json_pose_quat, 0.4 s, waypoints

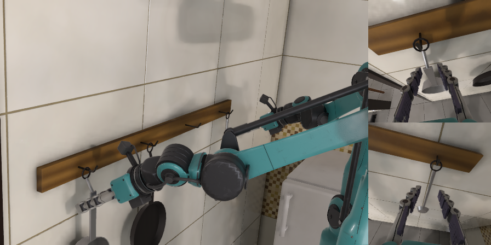R 444 -542 1502, 86 -14 -50, -16 -99 0, 48. L 602 178 1485, 81 -14 -57, -17 -99 0, 44. Camera 103 1008 1949, 32 -91 -26, -93 -35 8
{"right": {"position": [0.444, -0.542, 1.502], "rotation": [0.041, 0.863, -0.070, 0.499], "gripper": 0.048}, "left": {"position": [0.602, 0.178, 1.485], "rotation": [0.038, 0.882, -0.075, 0.463], "gripper": 0.044}}

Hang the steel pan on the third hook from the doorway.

{"right": {"position": [0.443, -0.542, 1.502]}, "left": {"position": [0.609, 0.177, 1.485], "rotation": [0.037, 0.884, -0.072, 0.460]}}
